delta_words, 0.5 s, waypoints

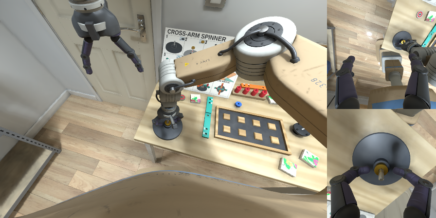R 20 553 268, 0 100 0, -97 0 -24, 49, tips 0 -33 130, 0 32 131. L -142 245 294, 0 100 0, 100 0 6, 126, tips 0 75 146, 0 -74 147. Base. Camera 583, 0 84 54, 100 0 0

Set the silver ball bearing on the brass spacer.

R right 5 up 54 away 9 tipaway 1 ccw 1 close 1t500500500i500500500 L right 0 B500500500
